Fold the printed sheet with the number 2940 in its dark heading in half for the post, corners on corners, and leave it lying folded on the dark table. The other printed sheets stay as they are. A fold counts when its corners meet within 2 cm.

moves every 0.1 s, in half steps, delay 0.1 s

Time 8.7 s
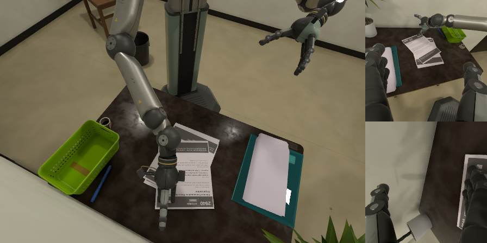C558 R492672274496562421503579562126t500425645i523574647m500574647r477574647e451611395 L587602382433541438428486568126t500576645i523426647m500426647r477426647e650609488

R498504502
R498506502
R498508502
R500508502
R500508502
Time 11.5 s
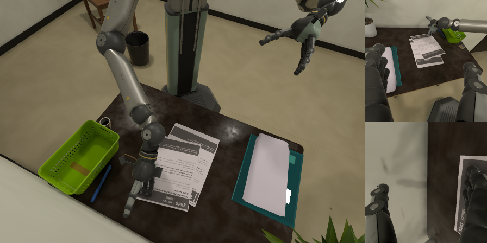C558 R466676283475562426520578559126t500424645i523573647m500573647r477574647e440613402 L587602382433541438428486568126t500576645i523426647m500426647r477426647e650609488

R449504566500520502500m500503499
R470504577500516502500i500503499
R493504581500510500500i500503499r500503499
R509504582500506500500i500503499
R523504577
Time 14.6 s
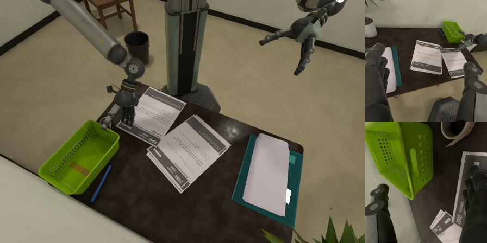C558 R441672355466570437534571562126t500424645i523576646m500574647r477574647e395580428 L587602382433541438428486568126t500576645i523426647m500426647r477426647e650609488

R512488520517500493500
R523496526519498492500
R530498529519498492500
R534500528519498492500e559610522
R535500524517498491500e546556473
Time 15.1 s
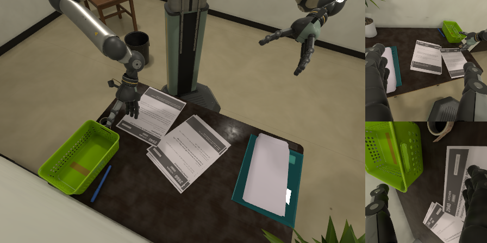C558 R446670361473581448538559572126t500424645i523575646m500574647r477574647e399598439 L587602382433541438428486568126t500576645i523426647m500426647r477426647e650609488

R536500520517498491500e513476418
R535502526521498492500e496424391
R535500534525498491500e500418400
R538500542528498489500e508436421
R545500545530498486500e511456441
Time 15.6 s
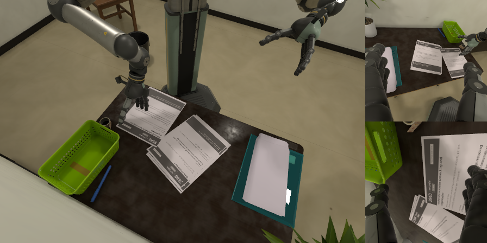C558 R456670368481591463540542582126t500424645i523574646m500574647r477574647e403592421 L587602381433541438428486568126t500576645i523426647m500426647r477426647e650609488

R549498544532498486500e516470452
R549498544532498484500e518480464
R544500539526498487500e515490473
R531502527519496490500e511496482
R519500515511498494500e506498491
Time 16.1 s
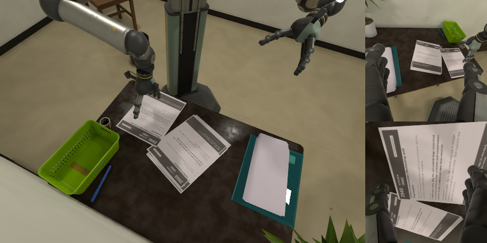C558 R468671380494599488543513589126t500424645i523574646m500574647r477574647e406584410 L587602382433541438428486568126t500576645i523426647m500426647r477426647e650609488

hold
R503498504
hold
hold
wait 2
R500500500
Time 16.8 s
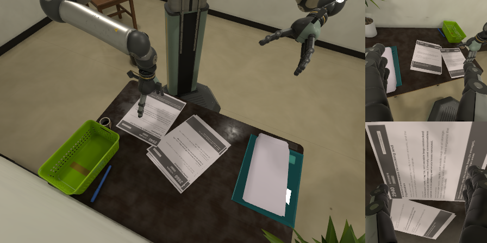C558 R471671382496600493542508590126t500424645i523574646m500574647r477574647e407584409 L587602382433541438428486568126t500576645i523426647m500426647r477426647e650609488

hold
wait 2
Rt500498499i500501499m500501499r500502499
Rt500491495i500509496m500509496r500509496
Rt500482488i500519489m500519489r500519489
Rt500477483i500524485m500524485r500524485
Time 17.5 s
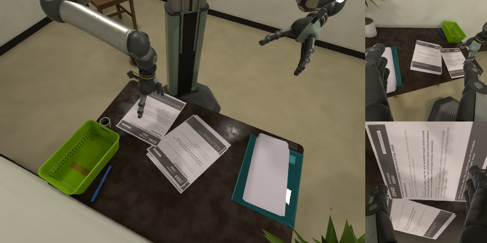C558 R471671381496600493542508590126t500421643i523579645m500578645r477578645e407584409 L587602382433541438428486568126t500576645i523426647m500426647r477426647e650609488

Rt500479483i500520485m500521485r500521485
Rt500486488i500513490m500513490r500513490
hold
hold
hold
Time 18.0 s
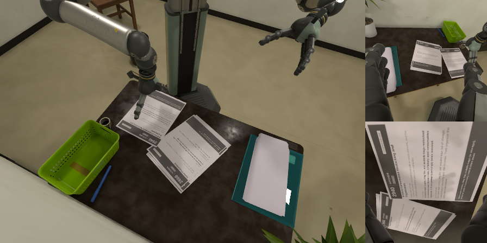C558 R471671381496600493542508590126t500399626i523602629m500602629r477601629e407584409 L587602382433541438428486568126t500576645i523426647m500426647r477426647e650609488

L487512496500500498500
L471528487499500496500
L453544478499500492500
L442554474498500490500
L438560473498500490500
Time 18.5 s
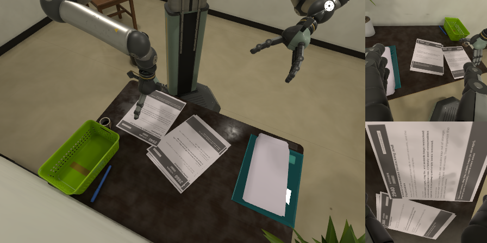C558 R471671381496600493542508590126t500398625i523602629m500602629r477601629e407584409 L579610378435543438428490569126t500576645i523426647m500426647r477426647e647612485

L436562471498500490500
L438562471498500490500
L438560473498500490500
L438562473498500490500
L438560471498500490500
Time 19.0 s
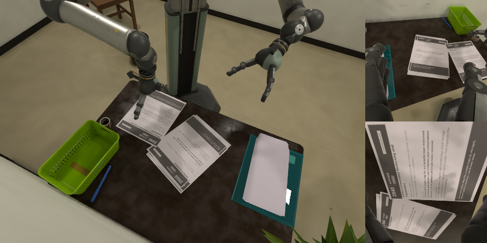C558 R471671381496600493542508590126t500398625i523602629m500602629r477601629e407584409 L562627369438548438428497569126t500576645i523426647m500426647r477426647e635621477

L438560471498500490500
L438560471498500490500
L438562473498500490500
L440560473498500490500
L440560473498500490500
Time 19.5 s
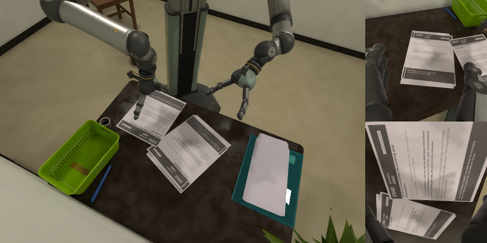C558 R471671381496600493542508590126t500398625i523602629m500602629r477601629e407584409 L545645360442553438428504570126t500576645i523426647m500426647r477426647e621628471

L440560471498500490500
L442562470498500490500e454506470
L446564471499500492500e456504472
L454568472499498494500e456504474
L462572472499498496500
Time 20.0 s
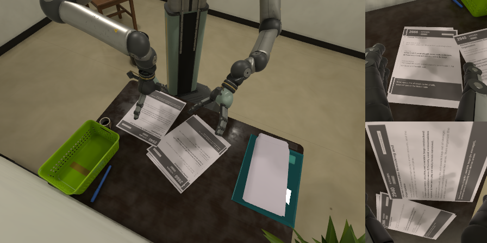C558 R471671381497600493542508590126t500398625i523602629m500602629r477601629e407584409 L529663352447557438430511570126t500576645i523426647m500426647r477426647e607631463

L469578473
L477578476
L485562483
L492538487
L497518494
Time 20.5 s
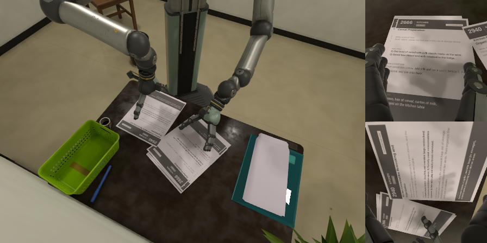C558 R471671381497600493542508590126t500398625i523602629m500602629r477601629e407585409 L521683345448558437429512570126t500576645i523426647m500426647r477426647e596631458

hold
hold
hold
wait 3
L503496504
hold
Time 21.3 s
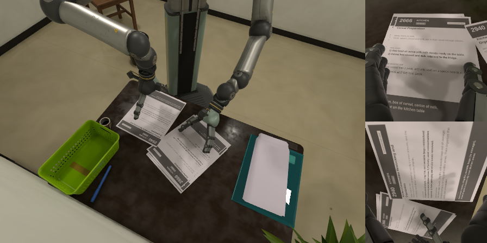C558 R471671381497600493542508590126t500398625i523602629m500602629r477601629e407585408 L521684344448558437429512570126t500576645i523426647m500426647r477426647e594631457

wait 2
L500500502
L500502502
L500504502
L501508504
L501508504
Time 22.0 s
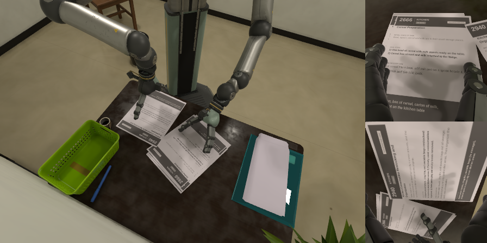C558 R471671381497600493542508590126t500398625i523602629m500602629r477601629e407585408 L521685344448558437429512570126t500576645i523426647m500426647r477426647e594631457

L500508502
L500508502
L502510502
L502510502
L500508502
